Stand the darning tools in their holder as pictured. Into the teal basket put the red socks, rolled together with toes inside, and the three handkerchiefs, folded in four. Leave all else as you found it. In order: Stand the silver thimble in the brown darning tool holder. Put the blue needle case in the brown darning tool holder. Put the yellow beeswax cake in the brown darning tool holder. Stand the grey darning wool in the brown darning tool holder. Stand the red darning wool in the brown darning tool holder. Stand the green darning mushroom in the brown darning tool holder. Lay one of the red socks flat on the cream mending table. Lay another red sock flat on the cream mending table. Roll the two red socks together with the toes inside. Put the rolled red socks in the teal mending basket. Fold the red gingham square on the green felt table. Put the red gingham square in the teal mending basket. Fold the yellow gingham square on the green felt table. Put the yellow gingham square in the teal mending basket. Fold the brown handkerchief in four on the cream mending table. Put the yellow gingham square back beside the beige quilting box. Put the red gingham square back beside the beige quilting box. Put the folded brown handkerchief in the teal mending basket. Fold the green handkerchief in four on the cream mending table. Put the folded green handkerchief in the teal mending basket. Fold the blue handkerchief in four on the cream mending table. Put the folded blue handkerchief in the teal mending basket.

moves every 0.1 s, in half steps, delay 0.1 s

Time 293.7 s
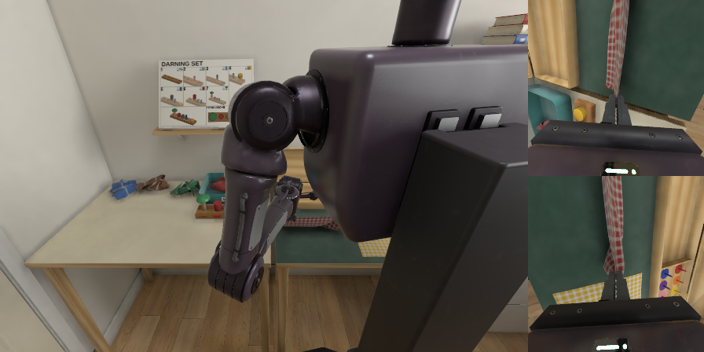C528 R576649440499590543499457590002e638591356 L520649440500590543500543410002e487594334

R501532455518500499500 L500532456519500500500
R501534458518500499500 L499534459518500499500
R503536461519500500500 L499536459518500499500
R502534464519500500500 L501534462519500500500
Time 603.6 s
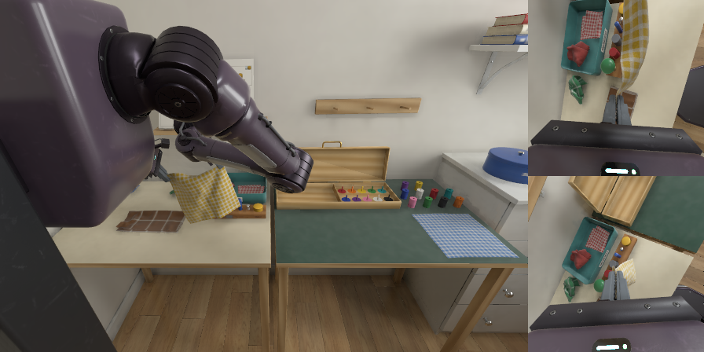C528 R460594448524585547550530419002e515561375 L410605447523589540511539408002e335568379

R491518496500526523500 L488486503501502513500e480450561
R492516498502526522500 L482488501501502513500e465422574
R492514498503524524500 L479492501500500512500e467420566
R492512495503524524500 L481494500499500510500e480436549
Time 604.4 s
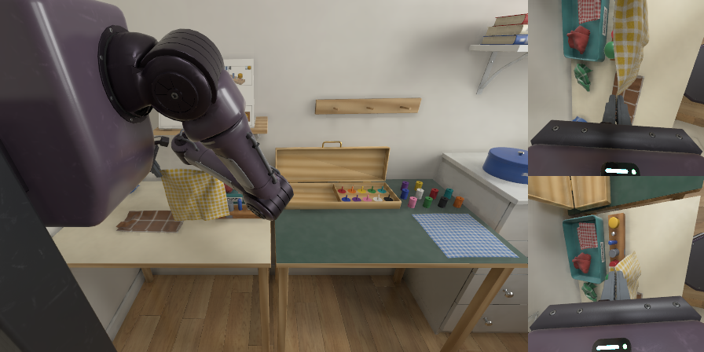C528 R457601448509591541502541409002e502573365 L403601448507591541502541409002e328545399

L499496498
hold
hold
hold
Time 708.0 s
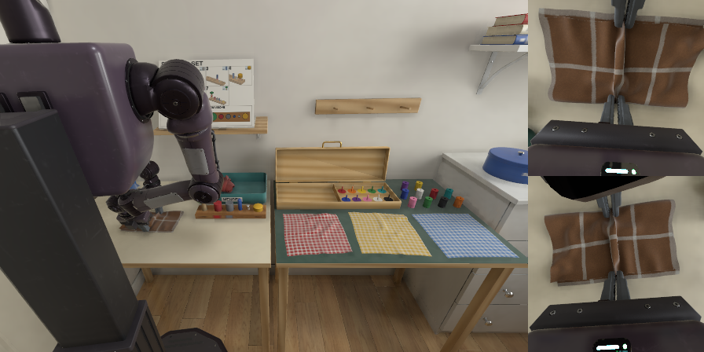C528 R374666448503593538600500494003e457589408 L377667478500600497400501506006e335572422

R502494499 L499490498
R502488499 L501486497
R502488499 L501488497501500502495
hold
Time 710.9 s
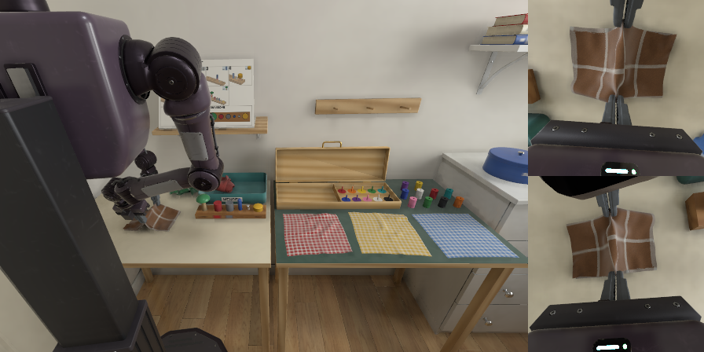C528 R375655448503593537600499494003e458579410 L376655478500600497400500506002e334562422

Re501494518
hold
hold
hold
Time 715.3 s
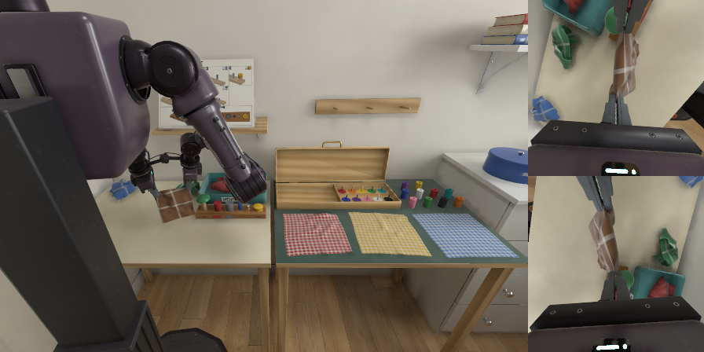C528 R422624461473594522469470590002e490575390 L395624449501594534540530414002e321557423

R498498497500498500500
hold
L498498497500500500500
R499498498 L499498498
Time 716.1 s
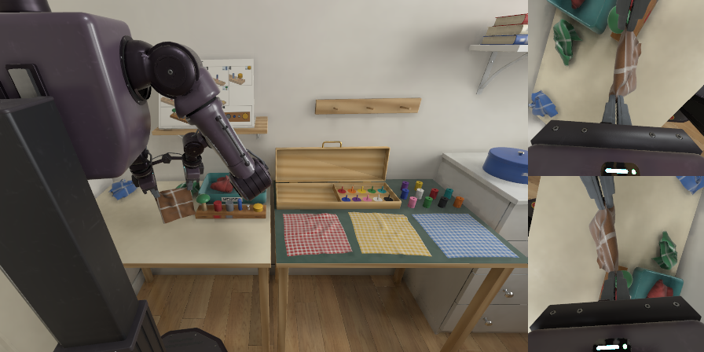C528 R423624461472594521466470589002e491575391 L395624449499594534543531415002e322553426

R496498498
hold
hold
R499500498
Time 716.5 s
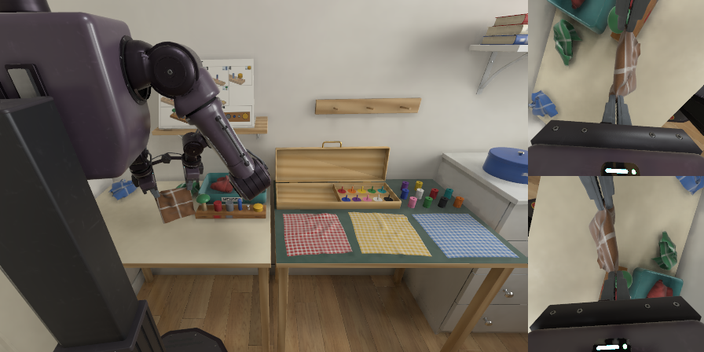C528 R423624461472594521466469589002e491575391 L395624449499594534543531415002e322553426

hold
hold
hold
hold
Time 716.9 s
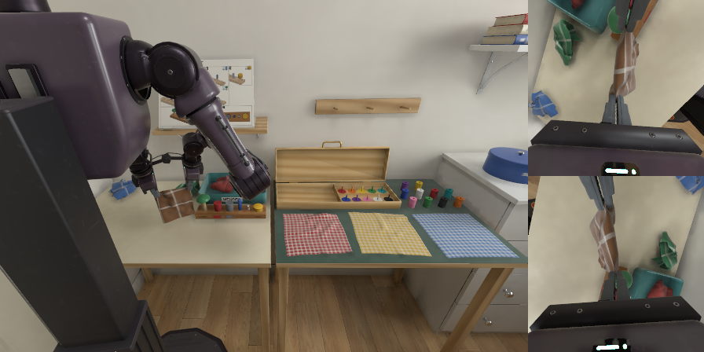C528 R423624461472594521466470589002e491575391 L395624449499594534543531415002e322553426

hold
hold
B501498496
B504493484
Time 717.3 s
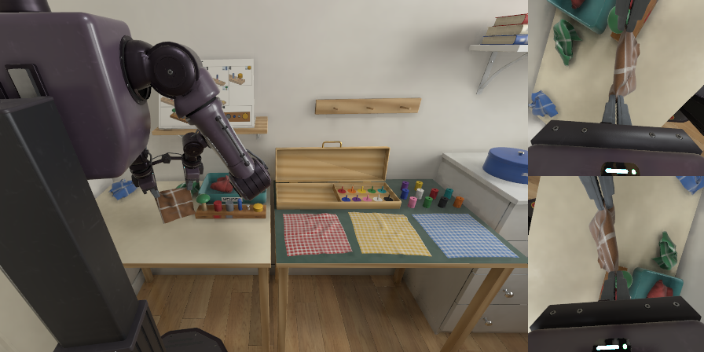C528 R423624461472594521466469589002e491575391 L395624449499594534543531415002e322553426

L499500498 B507486468
B510479454
B512474443
B514471435
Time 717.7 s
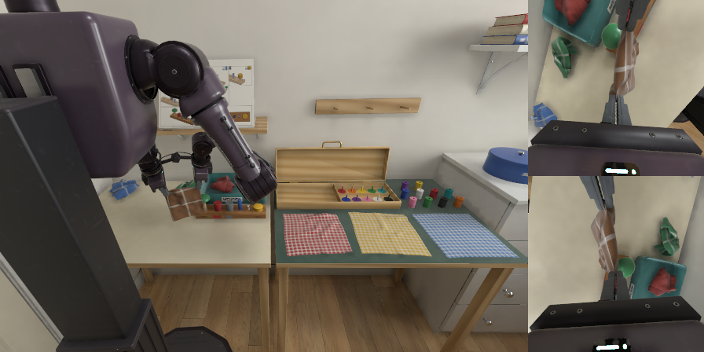C528 R435624462474594524474470592002e498575387 L407624452503594534535531412002e333553436

B515469431
B514469431
B513471436
B511475444
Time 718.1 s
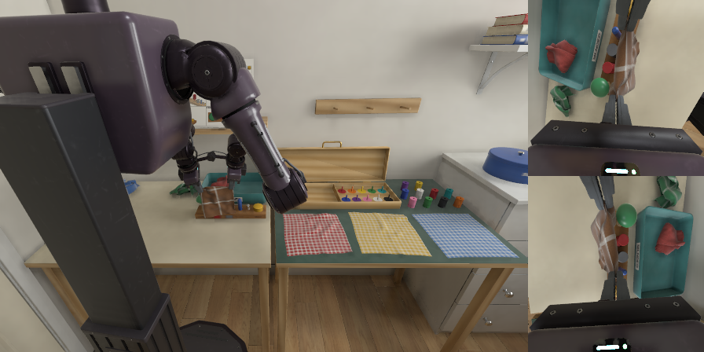C528 R470624461479594528493470595002e514575374 L439624457509594532517531406002e363553456

B509481455
B507487469
B504494485
hold
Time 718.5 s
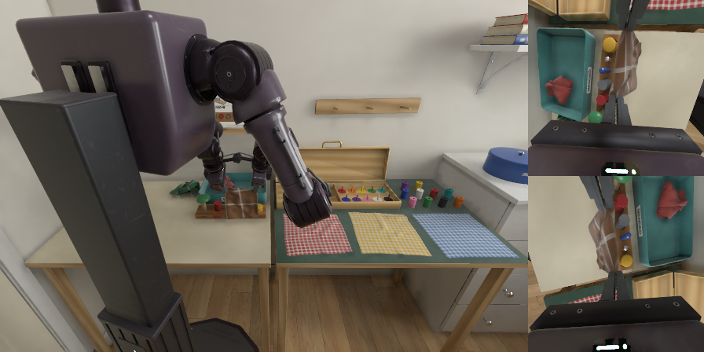C528 R492624455483593531507469595002e524575363 L462624456513594531503531405002e385553466

hold
hold
hold
hold
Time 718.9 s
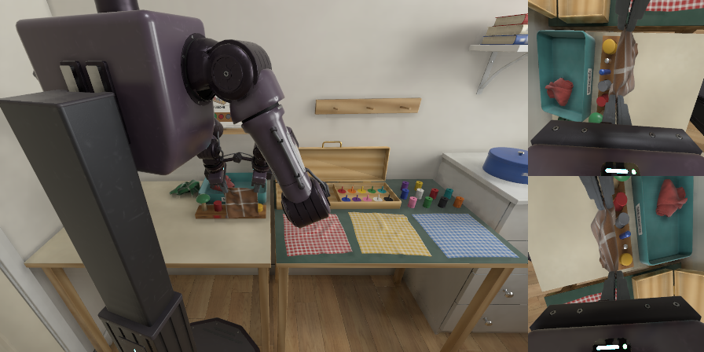C528 R491624456484594531507469595002e524575363 L461624456514594531503531405002e386553467

hold
hold
hold
hold
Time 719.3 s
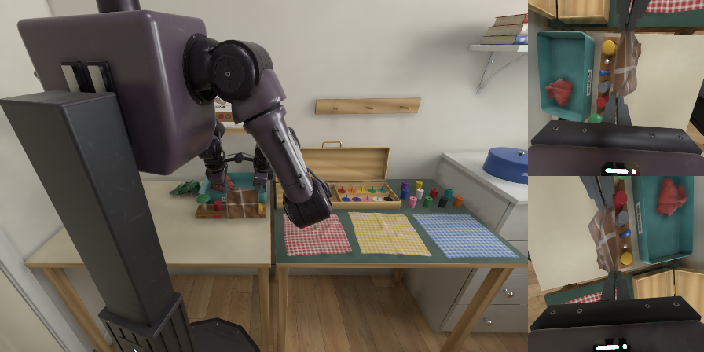C528 R492624455484594531507470595002e524575363 L462624456514594531503531405002e386553467

hold
hold
hold
hold
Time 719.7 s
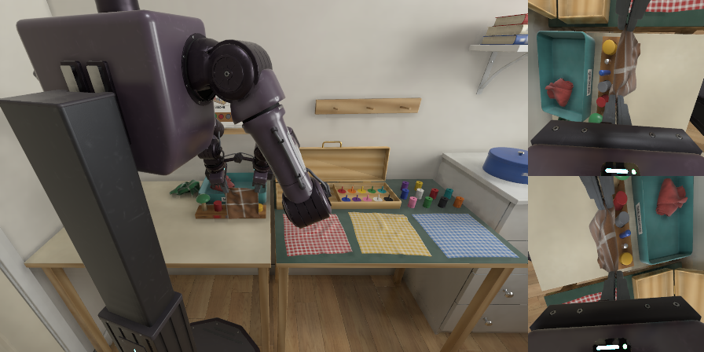C528 R492624455484594531507469595002e524575363 L462624456514594531503531405002e386553467

R499472514506500499500e523490519 L501472513506498499500e528444535
R499446533513500499500e544478532 L501448530513498499500e552396560
R501446548518502499500e541478529 L501446548517496501500e547398549
R501460560521504499500e518490519 L499460561520496502500e531424528
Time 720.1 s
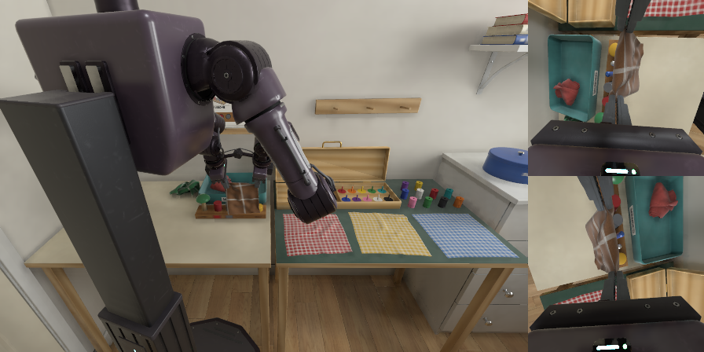C528 R492618459485592536507465593002e529572366 L462619459514592536504536407002e391542473

R498474568522504501500 L498474568521496499500e519434521
R496486572521504499500 L496486572521498499500e515436517
R496494572521504499500 L495496575521498499500e512446512
R499502573521504499500 L497502574518498499500
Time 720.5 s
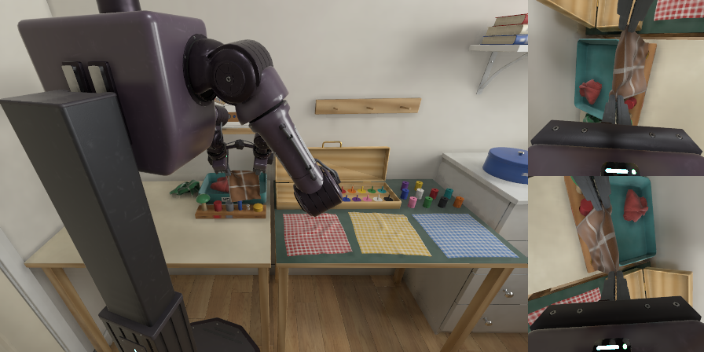C528 R492612474486586549510452587002e530572370 L462613474512586549506549413002e397527479

R499508573519502500500 L500506572518498499500
R499510573518502499500 L500510572516498500500
R499512573516502500500 L498512571516498500500
R499512566513502499500 L496512565513498499500
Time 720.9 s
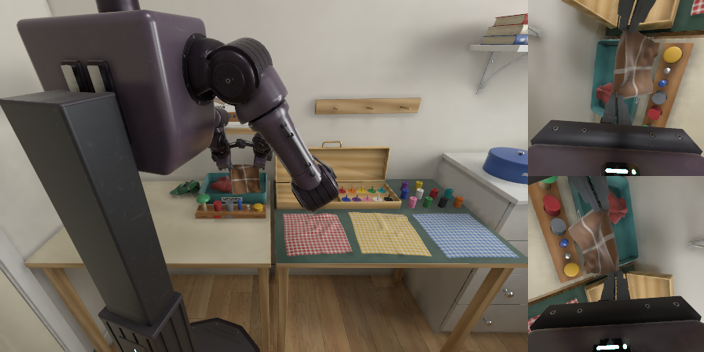C528 R492614490487579561511441580002e530572375 L463615491511579560507560420002e396523479

R499508538509502499500 L496506540
R497502511 L498500513503500498500
L498496497502500499500
hold
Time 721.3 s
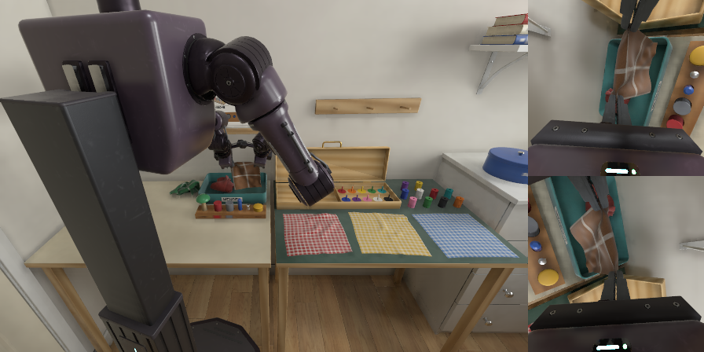C528 R493616500488575565512436576002e529572380 L462617501511575565508565424002e395522480

hold
hold
hold
hold
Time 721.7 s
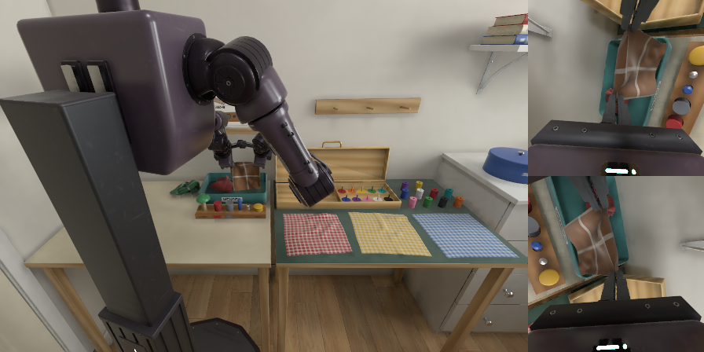C528 R493616500488574566512436575002e529572380 L462616500511575565508565424002e395522480

R499498498
hold
hold
hold
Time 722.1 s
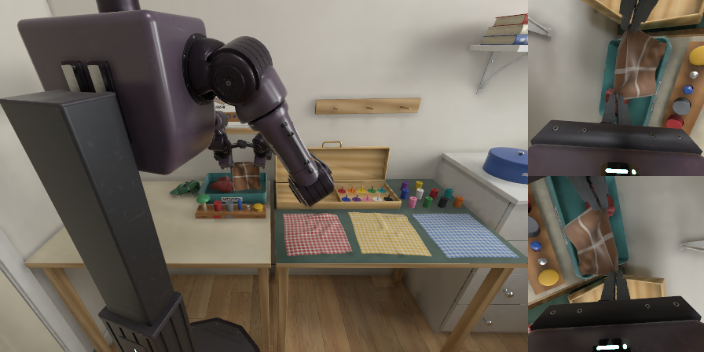C528 R493616500488574566512436575002e529572380 L462617500511575565508565424002e395522480

hold
hold
hold
hold
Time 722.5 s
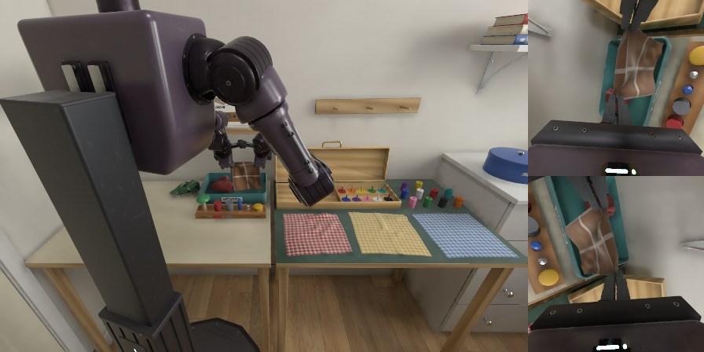C528 R493616500488575566512436576002e529572380 L462617500511575565508565424002e395522480

hold
hold
hold
hold
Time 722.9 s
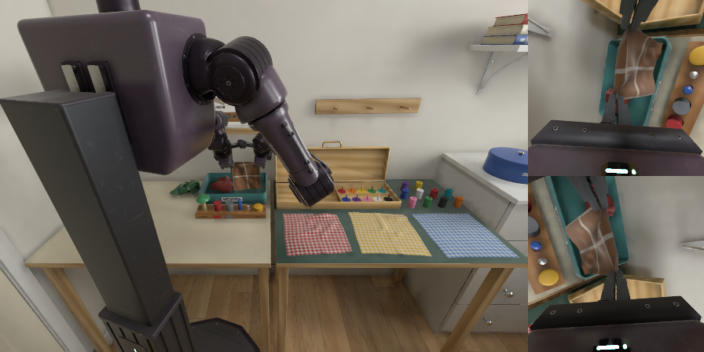C528 R493616500488574566512436575002e529572380 L462617500511575565508565424002e395522480

hold
hold
Le495508499
L498500497e474536495
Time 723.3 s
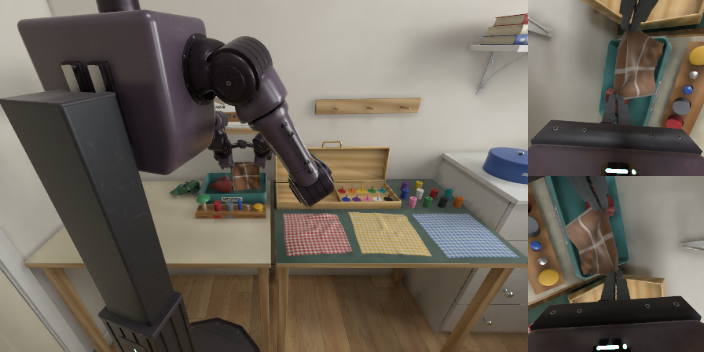C528 R493616500488574566512436576002e529572380 L462617500511575565508565424002e395522480

L498500497e453562488
Le445572481
L497498499e448570475
Le453564472
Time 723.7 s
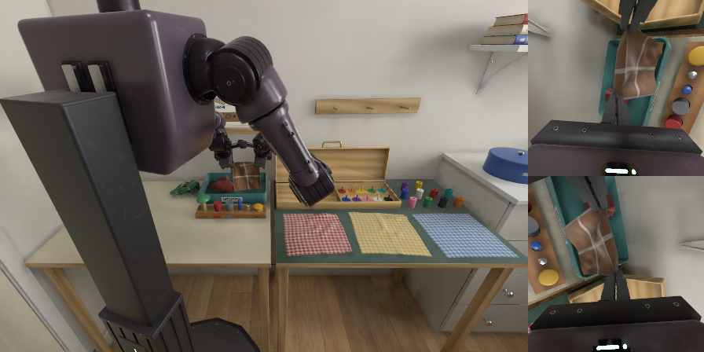C528 R493616500488574566512436576002e529572380 L463617500511575565508565424002e386534477

Le459556471
Le461550470
Le466542469
Le469536472
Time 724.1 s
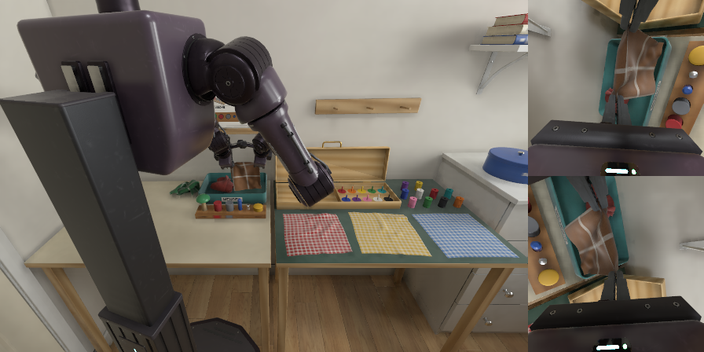C528 R493616500488575566512436576002e529572380 L463617500511575565508565424002e377548470

L499498498e475532473
Le478528474
Le480524474
Le484520477
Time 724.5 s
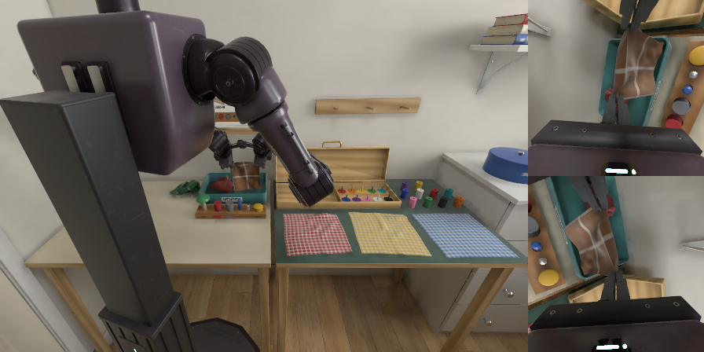C528 R493616500488575566512436576002e529572380 L462617500511575565509565424002e371556463

Le487520478
Le491520477
Le496520477
Le499518479
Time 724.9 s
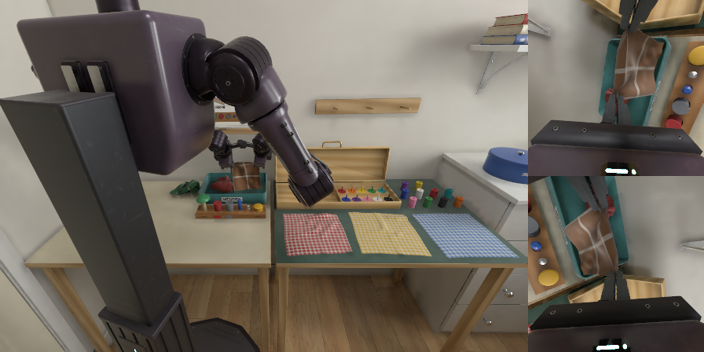C528 R493616500488575566512436576002e529572380 L462617500511575565508564424002e367561457

Le504520479
Le506522478
Le509522476
hold
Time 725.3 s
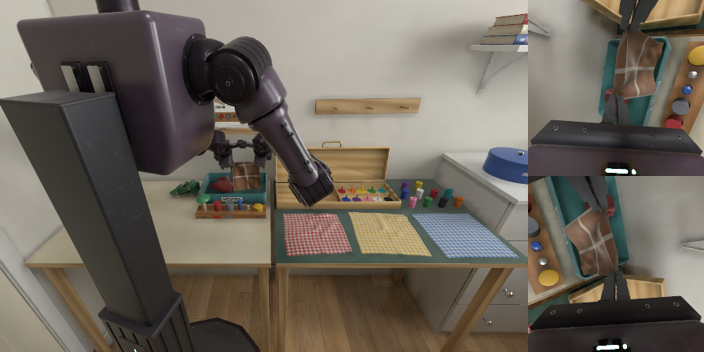C528 R493616500488575566512436576002e529572380 L462617500511575565508564424002e367565452

hold
hold
Le505506492
hold
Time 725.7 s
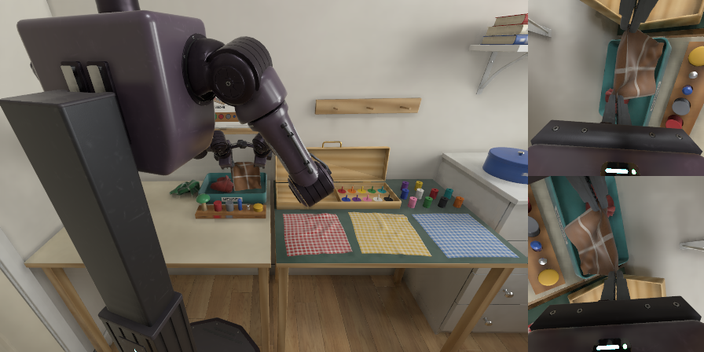C528 R493616500488574566512436576002e529572380 L463617500511575565508565424002e368567451

L498498497
hold
hold
hold
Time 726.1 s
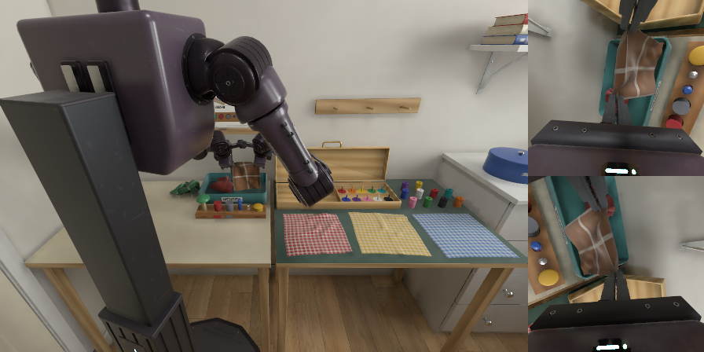C528 R493616500488574566512436575002e529572380 L462617500511575565508565424002e368567450

hold
R499516531507502500500 L499518531507500500500
R500536563512502500500 L500536563512498500500
R500546574512502500500 L500546574511498498500
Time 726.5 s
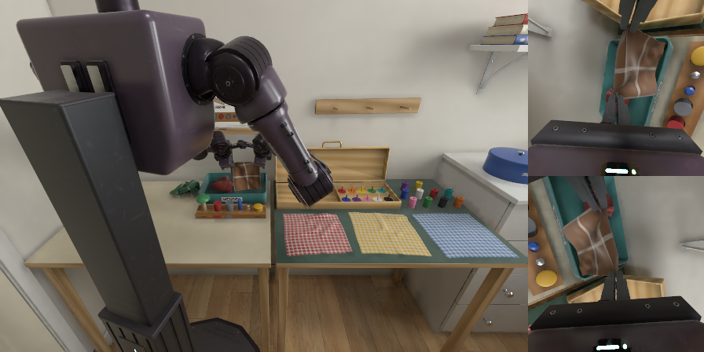C528 R493617502488573567513434574002e528572381 L462618503511573567508566426002e369567451

R499546573511502498500 L500546572509500499500
R498542564511502498500 L500542563509500499500
R499534554509502499500 L499534554509500499500
R501524548507502500500 L498524548506500499500
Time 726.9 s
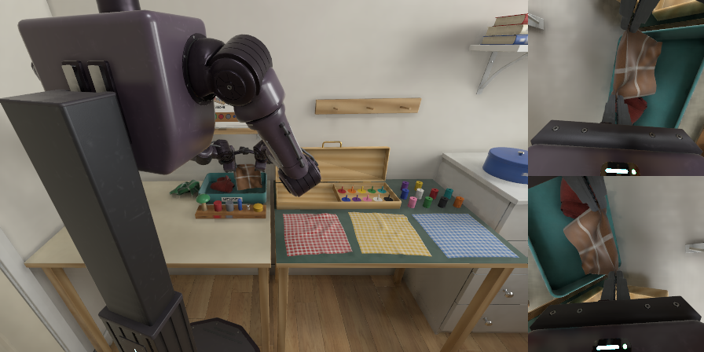C528 R493628518489568572513429569002e522573393 L463629519510569572509572431002e375568451

R501516548506500499500 L500518547504500500500
R499510549 L499512549504500500500
R500508551503502501500 L500506551
R501506548503502501500 L499504549502498499500
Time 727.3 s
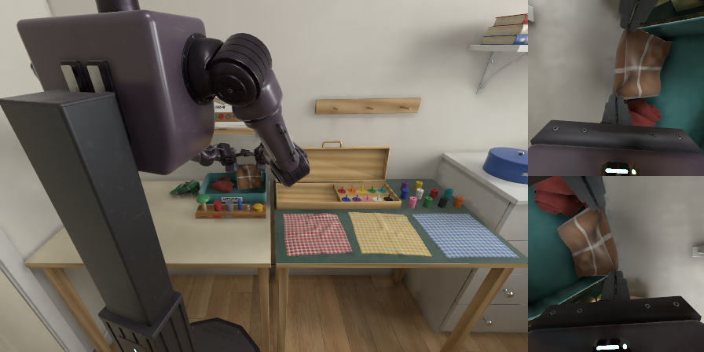C528 R493632530489565575513426566002e517571403 L463633530510566575509574434002e380567453

R498504540 L498504540502498499500
R499498522502500499500 L499500522
R499496503
L500496496
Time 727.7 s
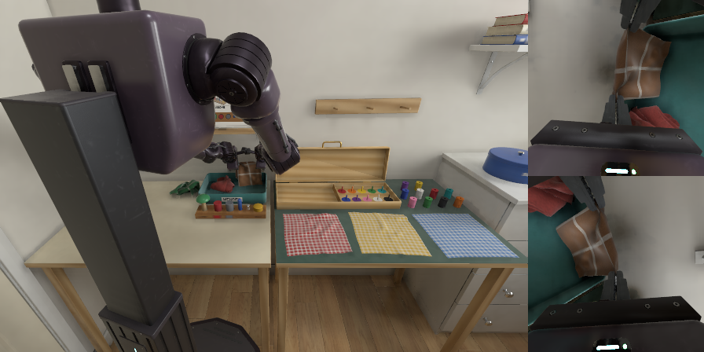C528 R493634539490564576514425565002e512567412 L463635539510565575510575434002e385566454

hold
hold
hold
R502498499 L500498500
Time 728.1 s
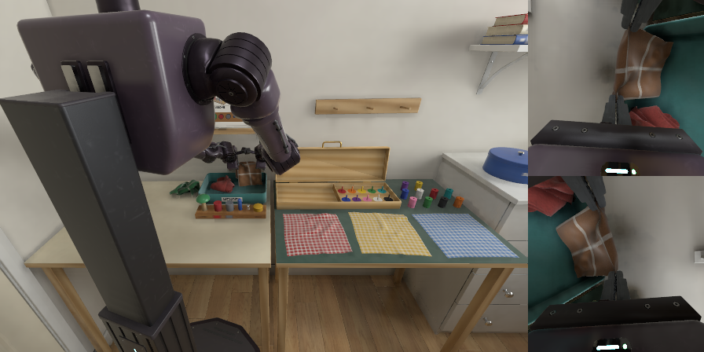C528 R493634539490564576514425565002e512568412 L463634539510565576510575434002e385566454

R502498499 L502498499
hold
hold
hold
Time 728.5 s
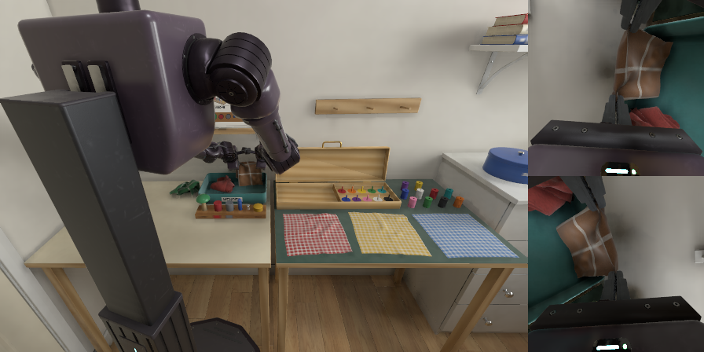C528 R493634539490564576514425565002e512567412 L463635539510565575510575434002e385566454

hold
R497506495500500496500 L495506496501500497500
R496514489498500492500 L492514491499500494500
R496514477495500496500 L494514478497502495500
R498510464495500499500 L499508466495502496500
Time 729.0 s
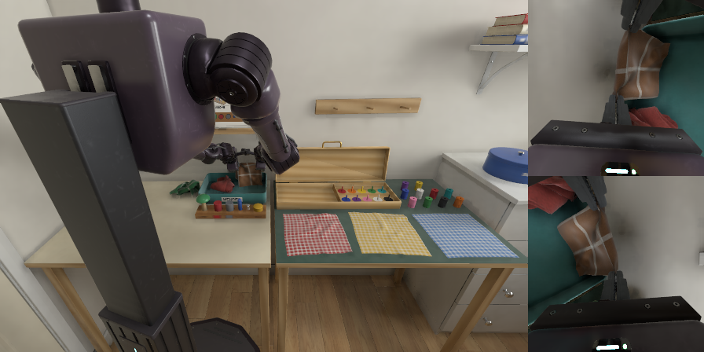C528 R493635538492565576511425565002e511568412 L462636538511565575512574434002e384567453

R500508456493498500500 L500510456492502498500
R499510454490498499500 L499512454489502502500
R500516453488498500500 L499516452488502503500
R499524452487498501500 L499520452487502501500
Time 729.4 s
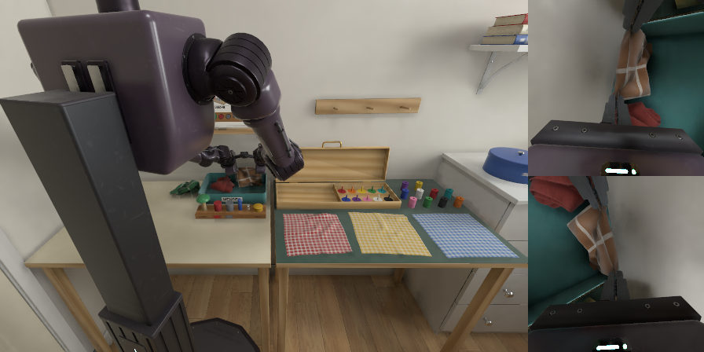C528 R492638530492569572510429570002e515570406 L462639530513569571511570429002e380569450

R499528454484498500500 L499528454486502499500
R500530456482498501500 L498532457483502499500
R499532459482498501500 L499534459481504500500
R498536462481498500500 L498536462482504501500
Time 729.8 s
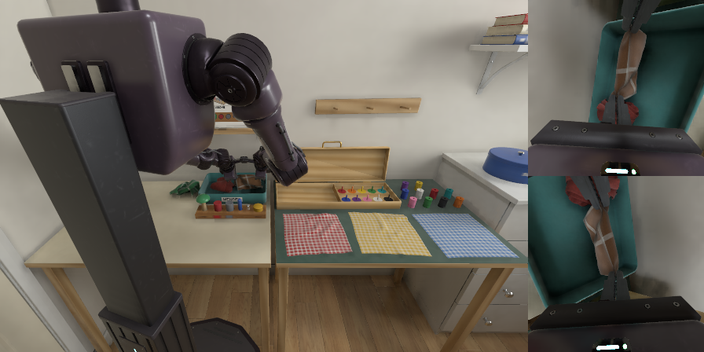C528 R492644520490577563510438578002e517571402 L462645520514577562510561422002e379572446

R499538463481498500500 L499538463482502501500
R499536466482496501500 L499536466483502499500
R500534468484496500500 L499532470484504500500
R500530472486498499500 L498530473486504499500
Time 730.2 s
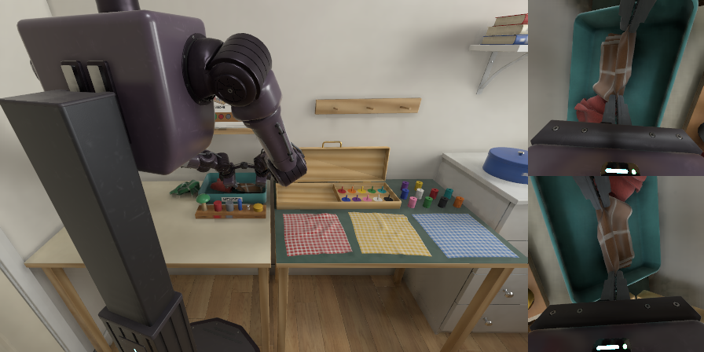C528 R492653512489585551508449586002e516572403 L462653513515585551508550414002e380574442

R498526478487500501500 L500526477488502500500
R499520482488498500500 L498522480488502500500
R498514485490498499500 L498516485490502499500
R500510488493500500500 L497512488493500500500
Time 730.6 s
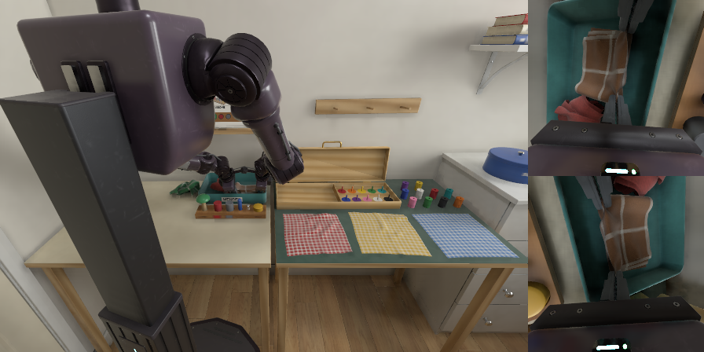C528 R492659508488590543507458591002e514571405 L462660508516589542506542409002e382575440

R500506493496500500500
L500500496498500501500
hold
hold
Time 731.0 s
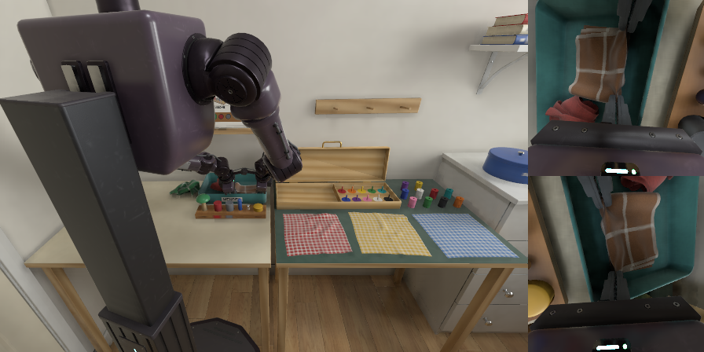C528 R492661506488591539506461592002e513571407 L462662506516591539506538408002e383576440

hold
hold
R498496497
hold
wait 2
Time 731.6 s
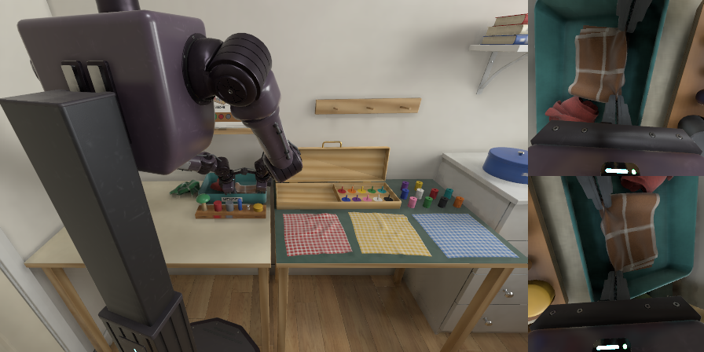C528 R492661506488591539506461592002e513571406 L462662506516591539506538408002e383575440

hold
R499500498497500499514 L499498498497502499514
R499500498493498500500 L499500498493502500500
R500500496487498501500 L499502498487502501500
R500500493484498500500 L500500496484502500500
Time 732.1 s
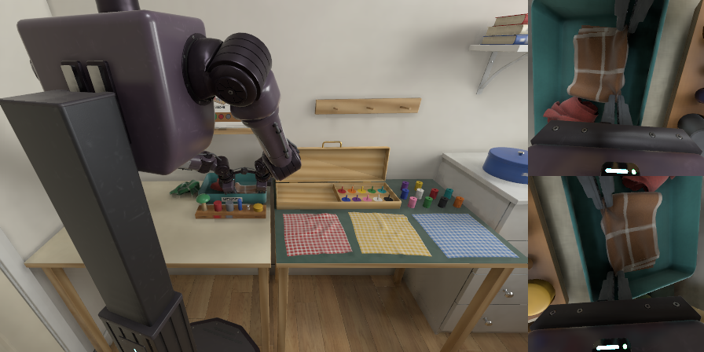C528 R492661506487593536506465593014e513570408 L462662506517592535505535406011e384575440

R499500491481498500500 L499500494482504501500
R498500489481498500500 L498500489481504500500
R497496488484498500500 L500498488484502500500
R499494487487498501500 L497496488487502501500
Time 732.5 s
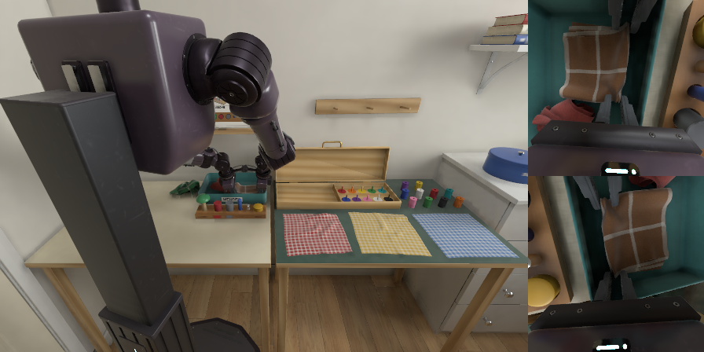C528 R492662505487597522504478597016e509566416 L462662505517596522503522402016e388575441

R498488489493498500500 L500490488
R499484491 L499484494
R501478497509502499500 L497478499509498499500
R500472504519504500500 L497472506521496499500
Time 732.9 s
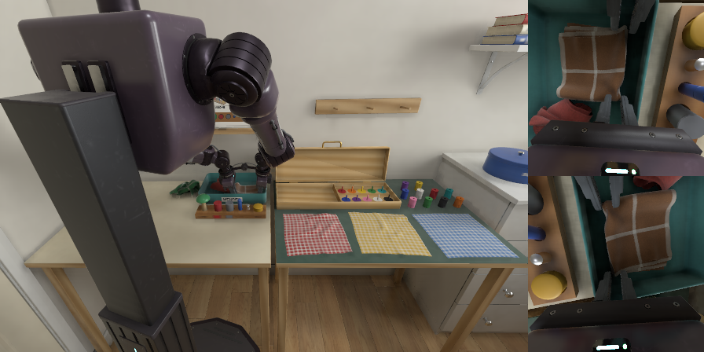C528 R492659504487597519504482598016e509565418 L462660504517597518502518402016e389575440

R499466510526504501500 L499466510528496500500
R499462514531504501500 L499464514530494499500
R500464516532504500500 L500466519530494499500
R498468520532504500500 L502466522531494501500
